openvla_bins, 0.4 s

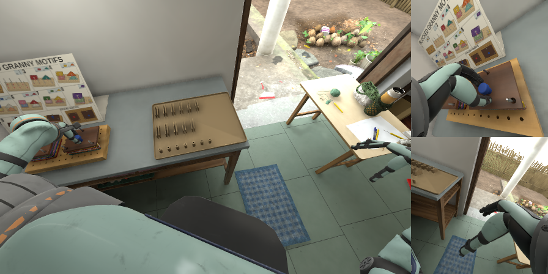R 462 73 458, -40 48 78, 0 -85 52, 81, tips 13 -10 103, 18 89 104, 3 90 105. L -513 4 626, 5 50 87, 68 62 -40, 35, tips 12 -16 105, 18 -63 106, 4 -63 106. Base. Head 20 54. Camera 617, -3 -52 -85

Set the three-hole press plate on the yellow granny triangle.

128 128 128 128 128 128 255 128 128 128 128 128 128 128 128 128 127 118 111 128 128 128 110 128 128 128 128 128 128 128 128 128 128 128 128 128 128
